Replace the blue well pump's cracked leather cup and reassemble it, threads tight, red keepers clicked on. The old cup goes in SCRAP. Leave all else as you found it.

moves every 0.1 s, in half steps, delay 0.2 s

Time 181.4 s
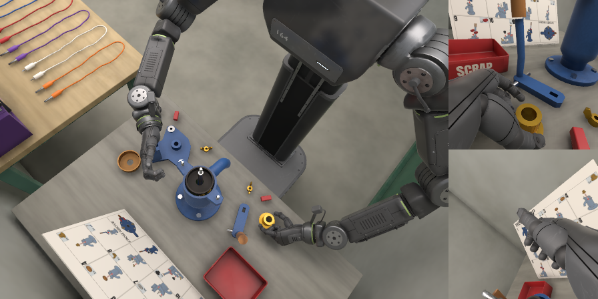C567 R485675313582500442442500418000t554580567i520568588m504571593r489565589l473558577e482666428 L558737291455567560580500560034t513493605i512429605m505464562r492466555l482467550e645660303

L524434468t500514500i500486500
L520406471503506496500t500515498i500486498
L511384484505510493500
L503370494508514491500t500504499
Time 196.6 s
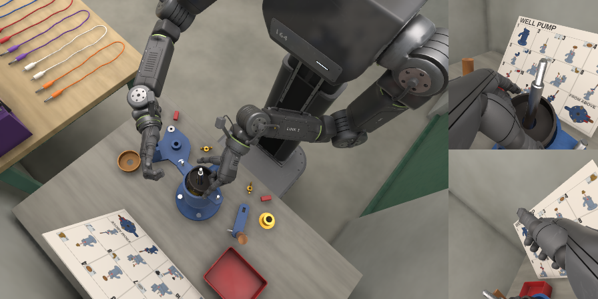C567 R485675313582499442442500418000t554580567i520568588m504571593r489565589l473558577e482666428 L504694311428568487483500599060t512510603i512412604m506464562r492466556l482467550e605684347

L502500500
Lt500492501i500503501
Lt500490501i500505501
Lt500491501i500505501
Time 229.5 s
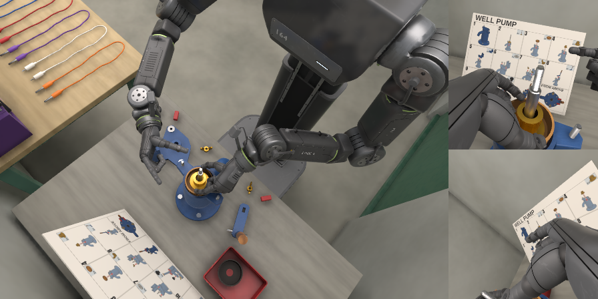C567 R485675313581500442442500419060t513489603i512589604m505537562r492534555l482533550e482666428 L503692310428567517523500597036t513494605i513427606m505464562r492466555l482468549e613683334

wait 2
L514488499
L528476493500502502500t500504500i500496500
L541466485500508502500t500510500i500490500
L547462476500518502500t500514499i500486499
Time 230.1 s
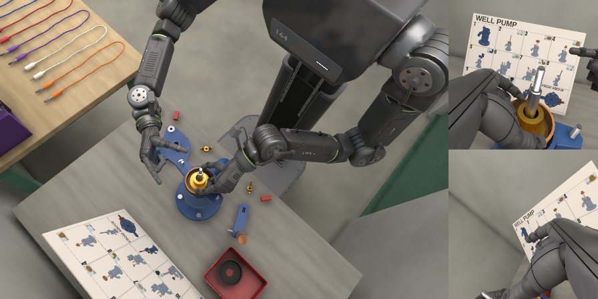C567 R485675313581500442442500419060t513489603i512589604m505537562r492534555l482533550e482666428 L505690310428567518524500597037t513495605i513427606m505464562r492466556l482467550e614682333

L547464468500532500500t500513498i500488498
L541468463500542500500
L539470463500546500500t500504499
L537470462500548500500
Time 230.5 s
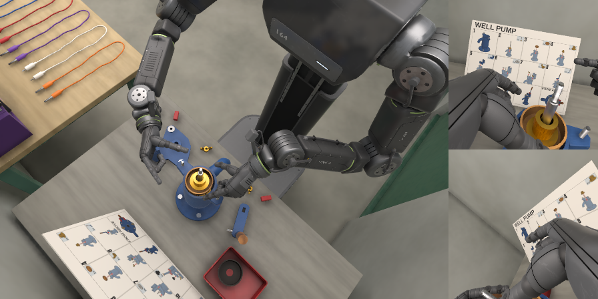C567 R485675313581500442442500419060t513489603i512589604m505537562r492534555l482533550e482666428 L512685306431567528537500593059t513509603i512412604m505464562r492466556l482467550e623678321

L537472464500546500500
L535474464502544500500
L528480471502536500500
L520484477502526500500
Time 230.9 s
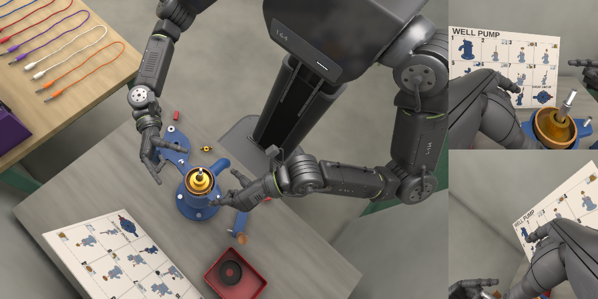C567 R485675313581500442442500419060t513489603i512589604m505537562r492534555l482533550e482666428 L518681300441567544560500580061t513511603i512411604m505464562r492466556l482467550e632666302

L512490488
hold
hold
hold
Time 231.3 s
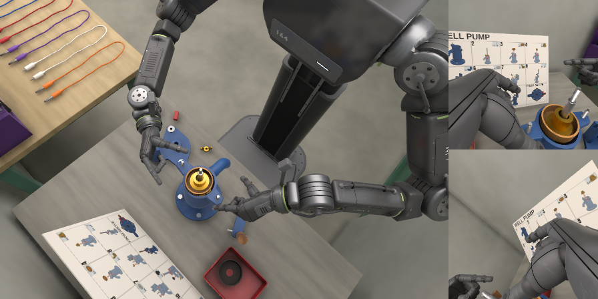C567 R485675313581500442442500419060t513489603i512589604m505537562r492534555l482533550e482666428 L520679297446567551569499573061t513511603i512411604m505464562r492466556l482467550e635659295

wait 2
Ri500501500
Rt514507502i501506498m500500505r500500501
Rt540533498i504516492m499509526r500500514l500499505
Rt550558483i507523486m498545543r497522541l497507526
Rt533576466i508527479m498582525r494565539l489536537
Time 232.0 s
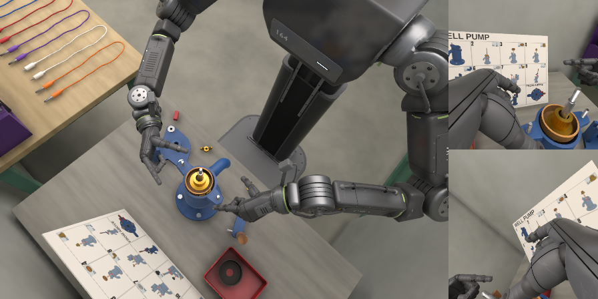C567 R485675313581500442442500419059t520492604i513591603m505536565r492534556l482533550e482666428 L520679297446567551569499573061t513511603i512411604m505464562r492466556l482467550e635659295

Rt499571461i507519484m500583497r494583515l484566519
Rt483547472i504511489r497565491l484559501
Rt484521488i502503497m501515489r499532482l494534489
Rt492505499i500493505m500498501l500512491
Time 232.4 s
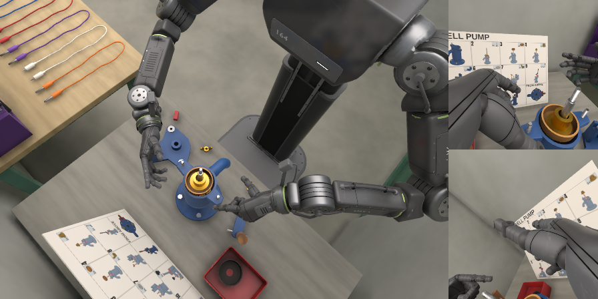C567 R485675313581500442442500419031t562574570i522617585m503618595r486602597l468579587e482666428 L520679297446567551569499573061t513511603i512411604m505464562r492466556l482467550e635659295

Rt500499501i498476511m500481511r500496502l502503497
Rt501498502i497459507m500463510r502474512l504489505
Rt501498502i498459498m500454502r503456508l505470507
Rt503497502m500464494r503457499l505464501
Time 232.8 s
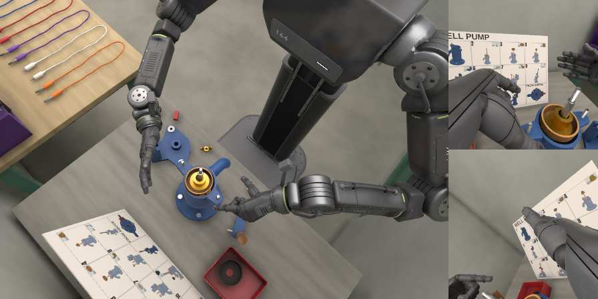C567 R485675313581500442442500419011t550585564i521603594m504614596r485616587l467599576e482666428 L520679297446567551569499573061t513511603i512411604m505464562r492466556l482467550e635659295

Rt504497501i500489495r502473495l504473496
Rt503497501i500497498
Rr500496498l501495497
R502498500l500497498
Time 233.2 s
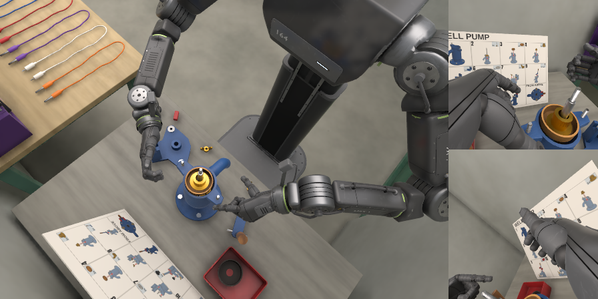C567 R485675313581500442442500419000t553582566i520568589m504571593r489569591l473561579e482666428 L520679297446567551569499573061t513511603i512411604m505464562r492466556l482467550e635659295

R509498498
R518500493
R533502488
R548502480
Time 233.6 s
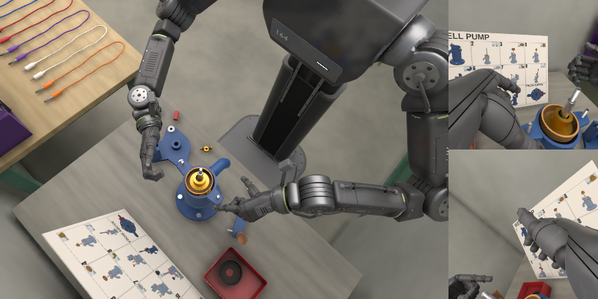C567 R485675312581500442442500419000t554580567i520568588m504571593r489566589l473558576e482667428 L520679297446567551569499573061t513511603i512411604m505464562r492466556l482467550e635659295

R562504475
R570504472
R572504473
R571504477e512514480
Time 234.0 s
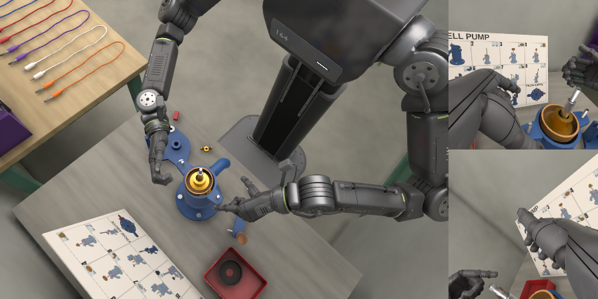C567 R493676309581500442442500419000t554580567i520568588m504571593r489566589l473557576e485669426 L520679297446567551569499573061t513511603i512411604m505464562r492466556l482467550e635659295

R566504484e511512486
R562502495e511508494
R554500506e511506504
R548500515498498500500e510504510
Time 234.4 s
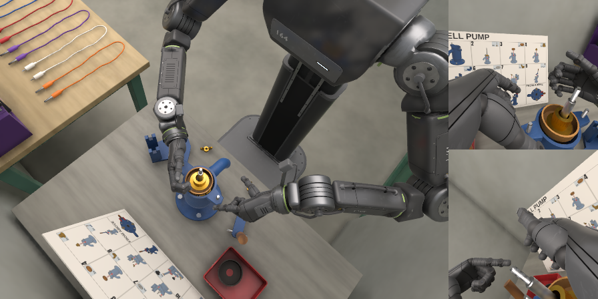C567 R504677305581500441441500419000t554580567i520568588m504571593r489566589l473557576e487671423 L521679297446567551569499573061t513511603i512411604m505464562r492466556l482467550e635659295

R536500517e508504512
R524498513e506502509
R513498508500500500500
hold
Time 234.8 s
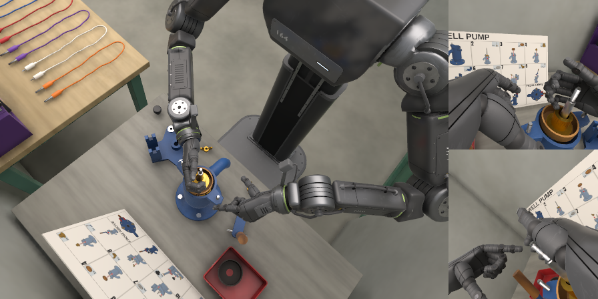C567 R512677307581500442442500419000t554580567i520568588m504571593r489566589l473557576e488671425 L521679297446567551569499573061t513511603i512411604m505464562r492466556l482467550e635659295

hold
Ri500493497m500493497r501493497l501495497
Ri499489494m500488494r501489493l501491494
Ri499490494m500488493r501489493l501491494
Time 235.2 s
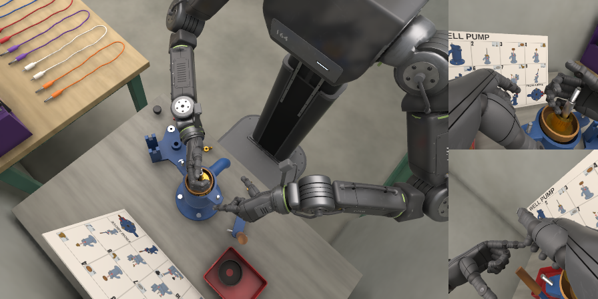C567 R513677307581500442442500419000t554580567i520568588m504571593r489566589l473557576e488671426 L521679297446567551569499573061t513511603i512411604m505464562r492466556l482467550e635659295

Ri499491493m500489492r500490492l501492494
Ri500492492m500491492r500491492l501494493
Ri500493492m500492491r500492491l500499499
Ri500494492m500493491r500494491l500502502
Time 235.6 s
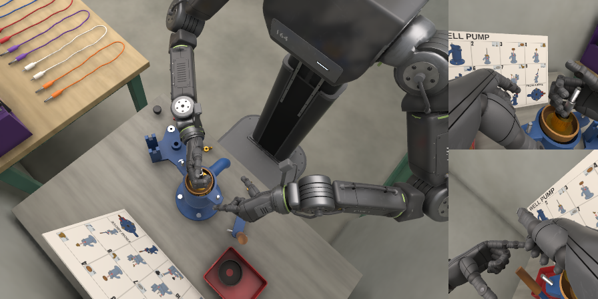C567 R513677307581500442442500419000t554580567i518555580m504556584r490552580l475547569e488671426 L521679297446567551569499573061t513511603i512411604m505464562r492466556l482467550e635659295

Ri500495492m500494491r500495491
Ri500495491m501494490r500495491
Ri500495491m500494490r500495490
Ri500495491m500495490r500495490
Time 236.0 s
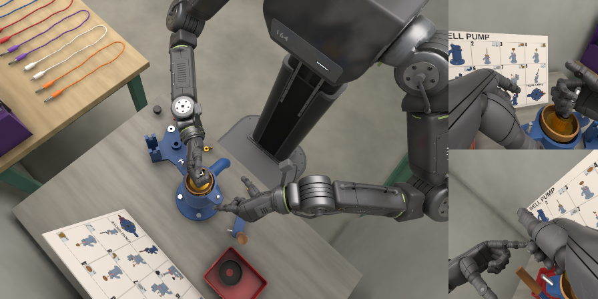C567 R513677307581500442442500419000t554580567i519547570m504547573r490544568l475547570e488671426 L521679297446567551569499573061t513511603i512411604m505464562r492466556l482467550e635659295

Ri500496493m500496492r500497492l500499499
Rt499501500i500500499m500500499r500500499
Rt498501500i500500499m500500499r500500499l500498498
Rt497502500i500500498m500500497r500500498l500498498
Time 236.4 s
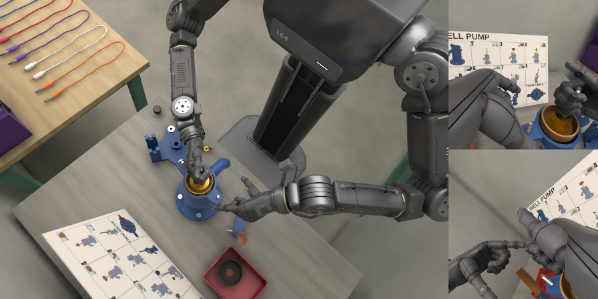C567 R513677307581500442442500419000t554580567i519541559m504541561r490539557l475547569e488671426 L521679297446567551569499573061t513511603i512411604m505464562r492466556l482467550e635659295

Rt496502499m500500496l500497497
Ri500500496m500500496r500500497l500497497
Ri500500496m500500496r500500497l500498497
Rt497501499i501500496m500500495r500500496l500498498
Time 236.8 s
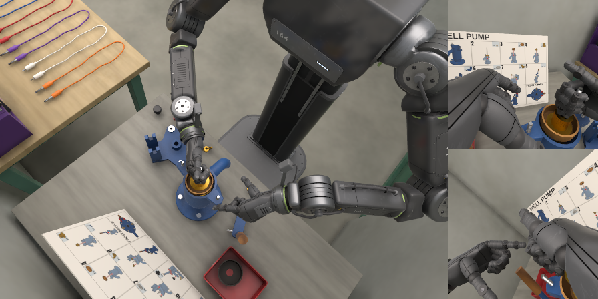C567 R513677307582500442442500418000t550583566i519542557m504542558r490539556l475544566e488671426 L521679297446567551569499573061t513511603i512411604m505464562r492466556l482467550e635659295

Ri501500496m500501495r500500496l501498498
Rt497501500i501501496m500501496l501499498
Rt498501500i500501496m500501496r500501496l500499498
Ri500501496m500501496l500499498
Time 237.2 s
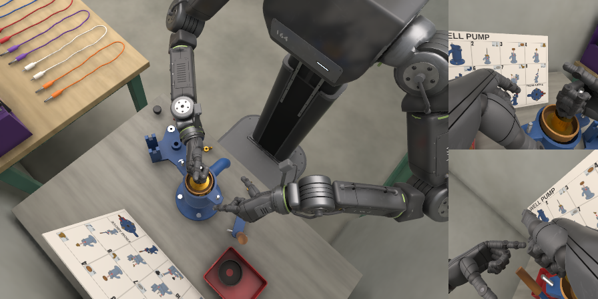C567 R513677307582500442442500418000t547583565i520542552m504542553r490539552l476542564e488671426 L521679297446567551569499573061t513511603i512411604m505464562r492466556l482467550e635659295

Ri500501496m500501496r500501497l500499498
Ri500501496m500501496r500501497l500499498
R502500502i500501496m500501496r500501497l500499498
Rm500502496r500501497l500499498
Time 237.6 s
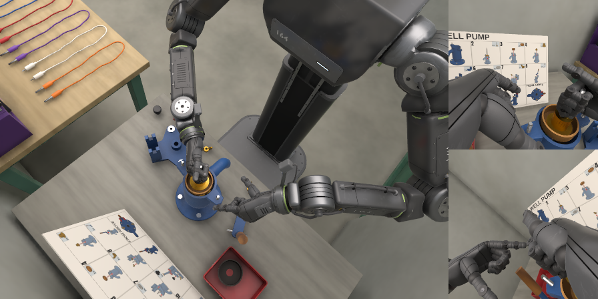C567 R513677307582500442442500418000t546584566i519540549m504540550r490539550l476541562e488671425 L521679297446567551569499573061t513511603i512411604m505464562r492466556l482467550e635659295

R500500498m500502496r500501497l500499498
R501500496m500502496r500501497l500499498
R501500492m500502496r500501497l500499498
R502500490m500502496r500501497l500499498
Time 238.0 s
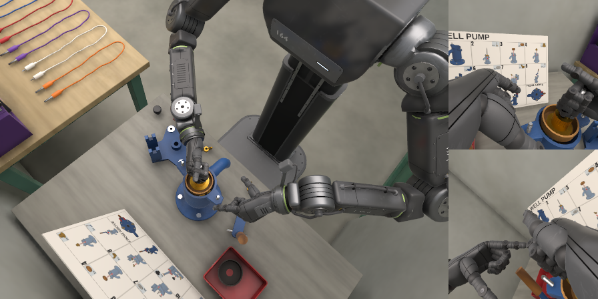C567 R513677307582500442442500418000t546584566i519539547m504539547r490538549l476539560e488671425 L521679297446567551569499573061t513511603i512411604m505464562r492466556l482467550e635659295

R502500488r500501497l500499498
R502500490r500501497l500499498
R501500492r499501497l500499498
Rr499501497l500499498
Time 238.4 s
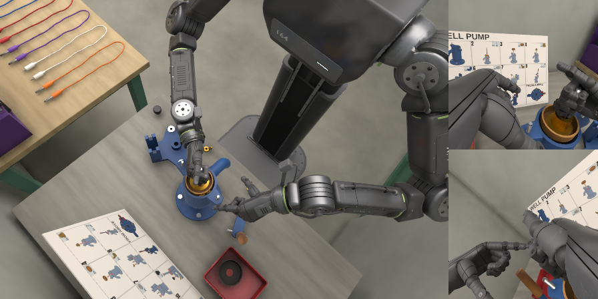C567 R513677305582500442442500418000t546584566i519539547m504538545r490537547l476537558e488672423 L521679297446567551569499573061t513511603i512411604m505464562r492466556l482467550e635659295

Rr500501497l500499498
Rr500502497l500499498
Rr500502497l500500498
Rl500500498
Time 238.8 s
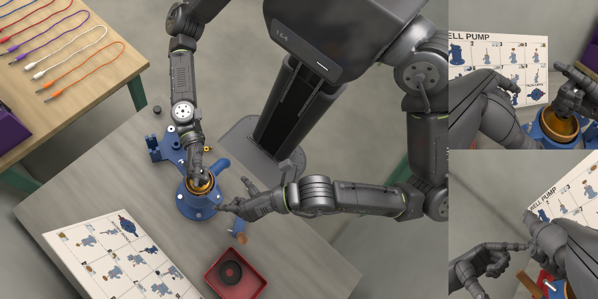C567 R513677304582500442442500418000t546584566i519539547m504538545r490537545l476536556e488672422 L521679297446567551569499573061t513511603i512411604m505464562r492466556l482467550e635659295

Rr500502497l500500498
Rl500500498
Rr500502497l500500498
R500498500l500500498
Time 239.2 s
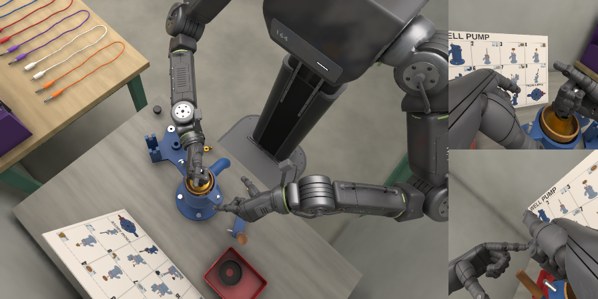C567 R513677304582500442442500418000t546584566i519539547m504538545r490537544l476535554e488672422 L521679297446567551569499573061t513511603i512411604m505464562r492466556l482467550e635659295

Rr499502497l500500498
Rl500500498
R500498502l500500498
Rr500502497l500500498
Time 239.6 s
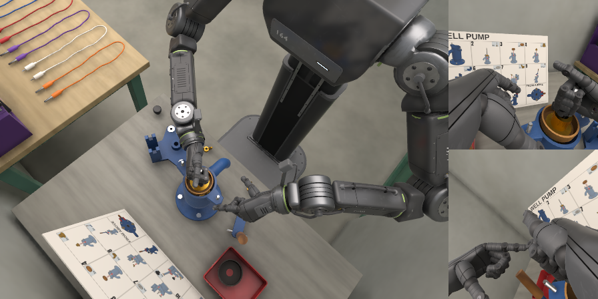C567 R513677304582499442442500418000t546584566i519539546m504538544r489536543l476534553e489672422 L521679297446567551569499573061t513511603i512411604m505464562r492466556l482467550e635659295

R500500502l500500498
Rr500502497l500500498
Rl500500498
Rr500502497l500500498
Rl500500498
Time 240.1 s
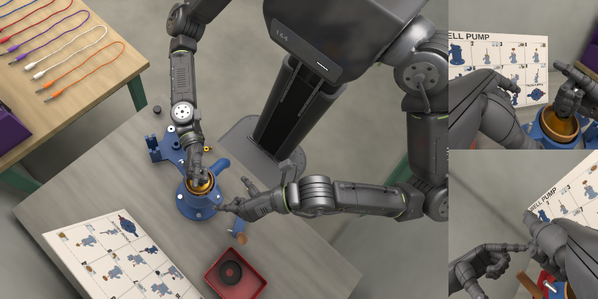C567 R513677304581499442442500419000t546584566i519538546m504538544r490536542l476533551e489672422 L521679297446567551569499573061t513511603i512411604m505464562r492466556l482467550e635659295

Rl500500498
Rl500500498
Rr499502497l500500498
Rl500500498
Rl500500498
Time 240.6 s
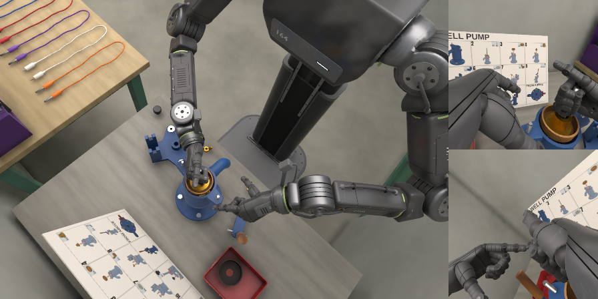C567 R513677303581499442442499419000t546584566i519538546m504538544r489536541l476532549e489672422 L521679297446567551569499573061t513511603i512411604m505464562r492466556l482467550e635659295

R500500502r500502497l500500498
Rl500500498
Rl500500498
Rl500500498
hold
Rl500500498
hold
R500496502
R500490502l500500498
R501476504
R501460504
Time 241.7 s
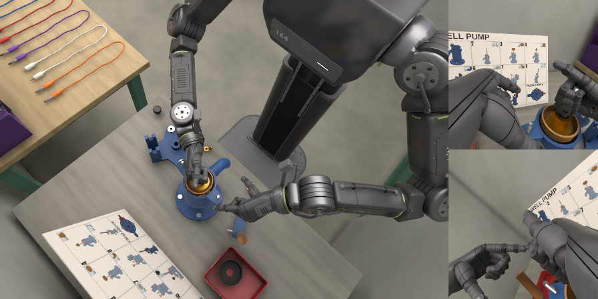C567 R513677303581499442442499419000t546584566i519538546m504538544r490536541l476532548e489672422 L521679297446567551569499573061t513511603i512411604m505464562r492466556l482467550e635659295

R501444504l500500498
R501434504
R503432505
R501434504
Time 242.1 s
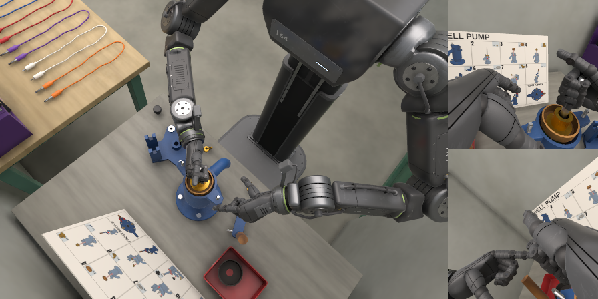C567 R513669303581498442442499419000t546584566i519538546m504538544r490536541l476532547e483668421 L521679297446567551569499573061t513511603i512411604m505464562r492466556l482467550e635659295

R501442504 L497500506
R501452504 L492504511
R501462504l500500498 L478512518
R499470504 L464522528
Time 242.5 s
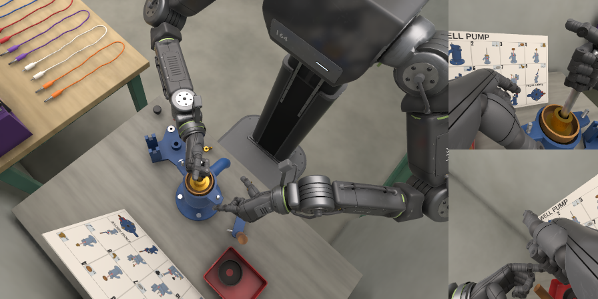C567 R513660303581498442442499419000t546584566i519538546m504538544r490536541l476532547e473660420 L520679298446567552569499573061t513511603i512411604m505464562r492466556l482467550e635659295

R499474504 L448530537
R499476504 L441534544
R501476504 L437534545e434544528
R501478506 L439534546
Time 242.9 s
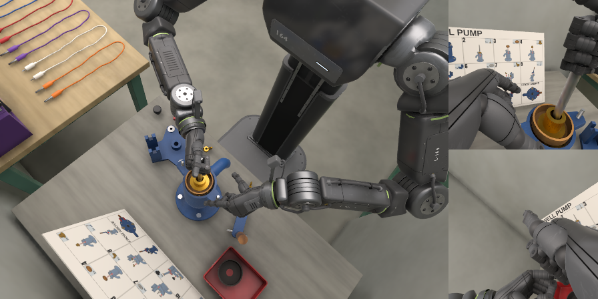C567 R513655303581498442442499419000t546584566i519538546m504538544r490536540l476532547e469656418 L513683302446567552569499573061t513511603i512411604m505464562r492466556l482467550e627666299

R501480504 L446530539
R501486504 L460522531
L476514522
R501494504
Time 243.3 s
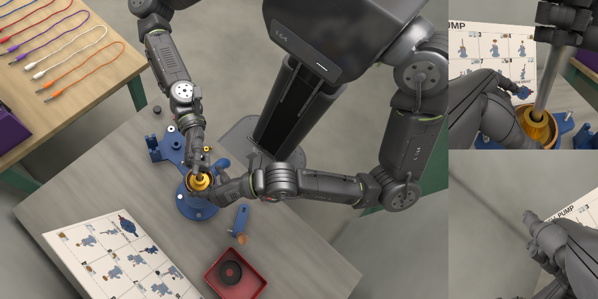C567 R513652303581498442442499419000t546584566i519538546m504538544r490536540l476532547e467653418 L503689308446567552569499573061t513511603i512411604m505464562r492466556l482467550e618672303

hold
hold
hold
L478498474
L460500450
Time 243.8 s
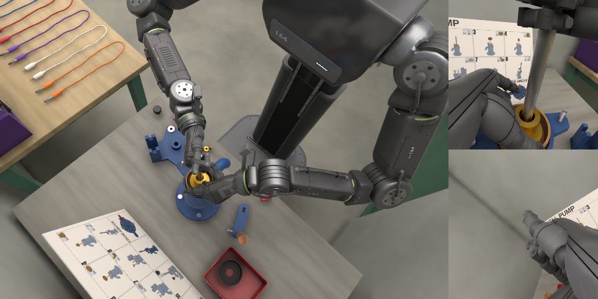C567 R513652303581498442442499418000t546584566i519538546m504538544r489536540l476532547e467652418 L502690310446567552569499573061t513511603i512411604m505464562r492466556l482467550e616673304

L465498445
R502496502 L485498459
L501496472
L503496474t500493503
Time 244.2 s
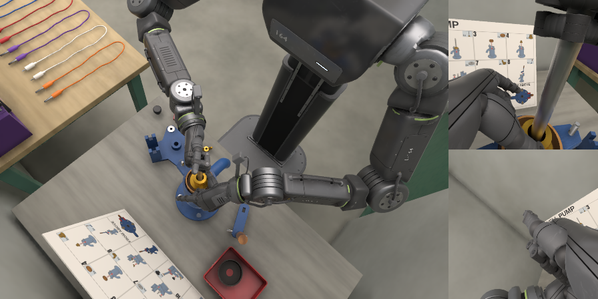C567 R512652303581498442442499419000t546584566i519538545m504538544r489536540l476532547e467652418 L497690303447567552569499572065t512516601i512411604m505464562r492466556l482467550e612671300

L498498477t501491503
L491498480t502489504
L486498485t503488505
L481498490t504488505
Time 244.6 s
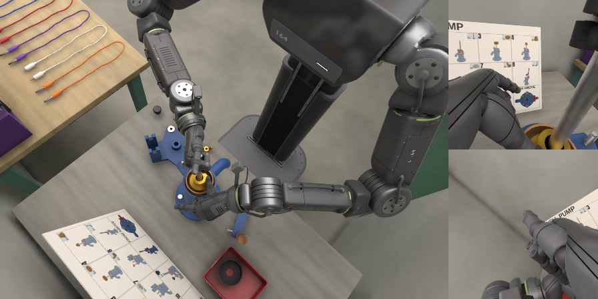C567 R513652303581498442442499419000t546584566i519538545m504538544r489536540l476532547e467652418 L497690299446567552569499572067t510517600i512411604m505464562r492466556l482467550e612669298

L478498500t505489504
L479500506t507491503
L484500511t509490504
Lt511493503
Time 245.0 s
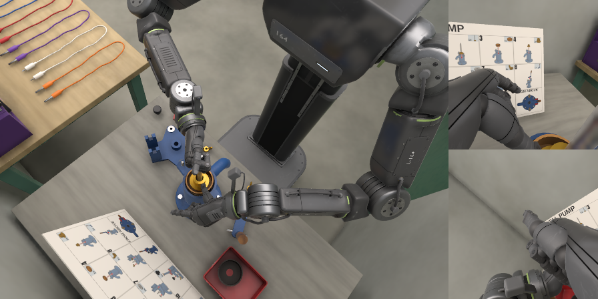C567 R513652303581498442442499419000t546584566i519538545m504538544r489536540l476532547e467652418 L494690296447567552569499572060t507511603i512411604m505464562r492466556l482467550e609668297

Rl500500498 Lt508499501
Lt500506499
Lt496508498
hold
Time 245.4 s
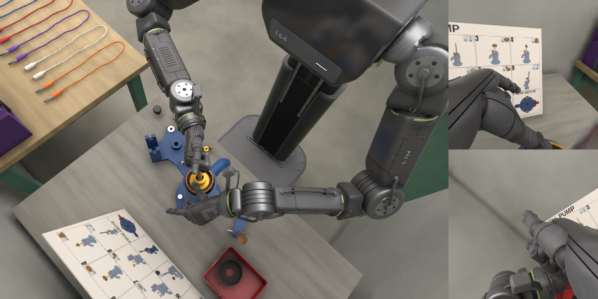C567 R513652303581497442442499419000t546584566i519538545m504538544r489536540l476532546e467652418 L492690297446567552569499572052t518502606i512411604m505464562r492466556l482467550e607669298

Lt495508497
L501500504t495509497
L499500508t495510497
L490500508t495511496
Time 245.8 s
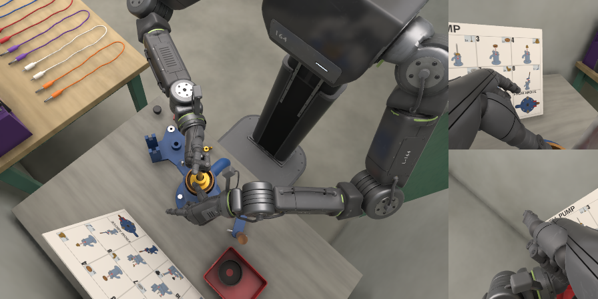C567 R513652303581497442442499419000t546584566i519538545m504538544r489536540l476532546e467652418 L492690297446567551569499573054t515505605i512411604m505464562r492466556l482467550e607669298

L477500492t496511496
L473498469t497511496
L510498459t499509497
L559496464t501499501
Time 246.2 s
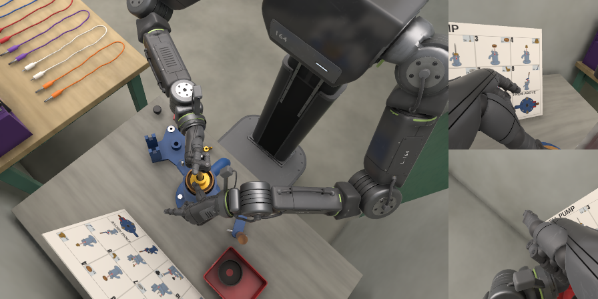C567 R513652303581497442442499419000t546584566i519538545m504538544r489536540l476532546e467652418 L490690296446567552569499573062t511512602i512411604m505464562r492466556l482467550e604669297

L593498505t502495502
L595498548t502494503e591502513
L557498590
L512498602
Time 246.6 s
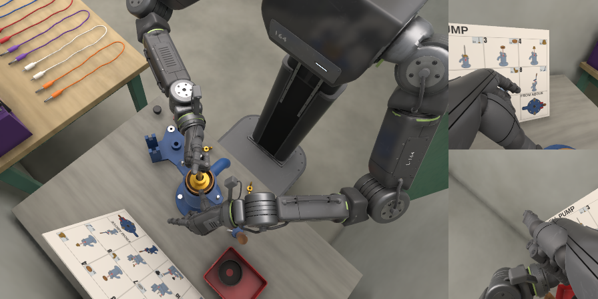C567 R513652303581498442442499419000t546584566i519538545m504538544r489536540l476532546e467652418 L498690292446567551569499573063t511513602i512411604m505464562r492466556l482467550e615667296

L472498566
L455498514
L467498480
L487498473
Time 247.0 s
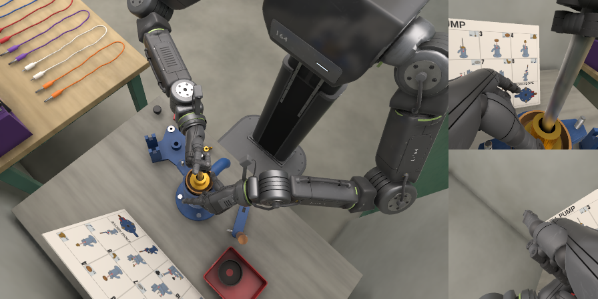C567 R513652303581497442442499419000t546584566i519538545m504538544r489536540l476532546e467653418 L500690305446567551569499573061t512511603i512411604m505464562r492466556l482467550e614672302

L500498476t501494502
L502498476t502491504
L498498477t503489504
L491496480t503488505
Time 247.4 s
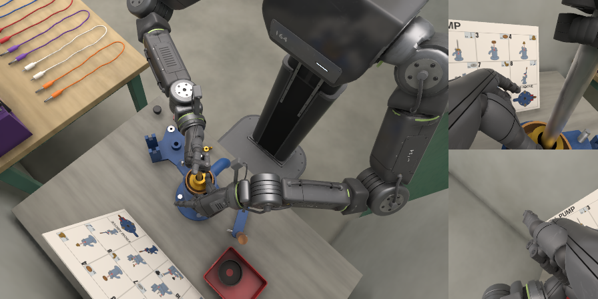C567 R513652303581498442442499419000t546584566i519538545m504538544r489536540l476532546e467652418 L497690301446567552569499572067t511518600i512411604m505464562r492466556l482467550e612670299

L486496485t504488505
L481498490t505487505
L478498498t507489503
L477498506t508491503
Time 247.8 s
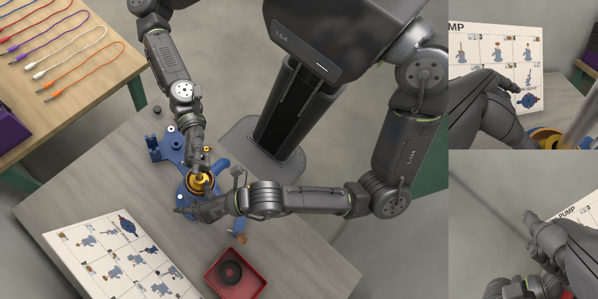C567 R513652303581498442442499419000t546584566i519538545m504538544r489536540l476532546e467652418 L496690297447567552569499572061t509512602i512411604m505464562r492466556l482467550e610669297

L477500514t510491502
L477500516t510497501
L471498493t505502500
L472498464t498507499
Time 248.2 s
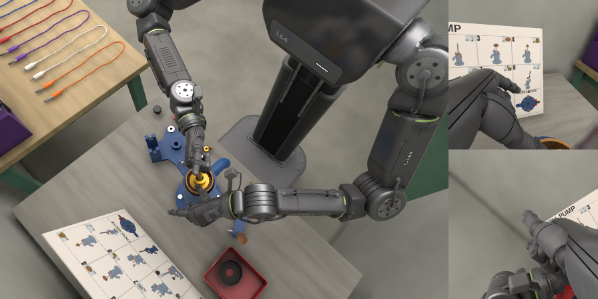C567 R513652303581498442442499419000t546584566i519538545m504538544r489536540l476532546e466652418 L492690297447567552569499572051t515502605i512411604m505464562r492466556l482467550e607669298

L511498453t495508498
L560498462
L593498505
L595496550
